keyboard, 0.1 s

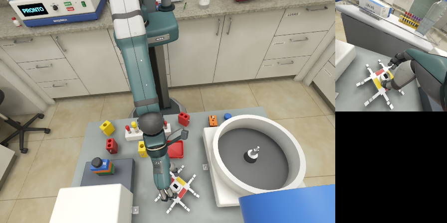R -27 597 140, 31 95 -6, -20 0 -98, 48, tips 15 15 124, 24 78 125, 6 78 125. Base. Camera 669, -7 80 60, 100 8 0

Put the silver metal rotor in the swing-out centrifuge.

> f4
